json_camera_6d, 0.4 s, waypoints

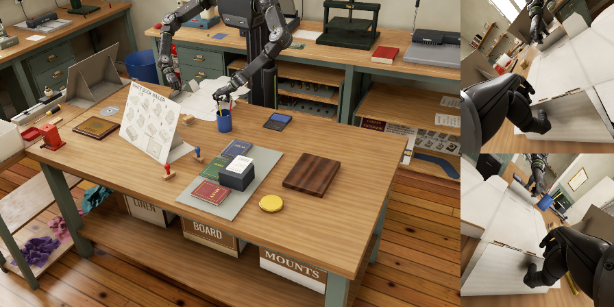R -314 -377 2465, 18 88 43, 49 30 -82, 24, tips 15 16 89, 13 68 91, 5 37 63, -8 34 56, -18 33 50. L -52 -291 2310, -11 79 61, 98 18 -6, 23, tips 16 -16 89, 13 -67 91, 5 -37 63, -8 -33 56, -18 -33 50. Base. Camera 1155, -7 -81 -58
{"right": {"position": [-0.314, -0.377, 2.465], "rotation": [0.851, -0.358, 0.384, 0.494, 0.301, -0.816], "gripper": 0.024, "thumb": [0.015, 0.016, 0.089], "index": [0.013, 0.068, 0.091], "middle": [0.005, 0.037, 0.063], "ring": [-0.008, 0.034, 0.056], "little": [-0.018, 0.033, 0.050]}, "left": {"position": [-0.052, -0.291, 2.310], "rotation": [0.160, -0.588, 0.793, 0.981, 0.183, -0.062], "gripper": 0.023, "thumb": [0.016, -0.016, 0.089], "index": [0.013, -0.067, 0.091], "middle": [0.005, -0.037, 0.063], "ring": [-0.008, -0.033, 0.056], "little": [-0.018, -0.033, 0.050]}, "base": [0.000, 0.000, 0.000]}

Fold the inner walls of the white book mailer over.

{"right": {"position": [-0.286, -0.336, 2.476], "rotation": [0.879, -0.330, 0.344, 0.439, 0.278, -0.854], "gripper": 0.029, "thumb": [0.015, 0.011, 0.090], "index": [0.013, 0.068, 0.091], "middle": [0.005, 0.037, 0.063], "ring": [-0.008, 0.034, 0.056], "little": [-0.018, 0.033, 0.050]}, "left": {"position": [-0.073, -0.266, 2.349], "rotation": [0.103, -0.587, 0.803, 0.980, 0.197, 0.018], "gripper": 0.028, "thumb": [0.015, -0.010, 0.090], "index": [0.013, -0.067, 0.091], "middle": [0.005, -0.037, 0.063], "ring": [-0.008, -0.033, 0.056], "little": [-0.017, -0.033, 0.050]}, "base": [0.000, 0.000, 0.001]}
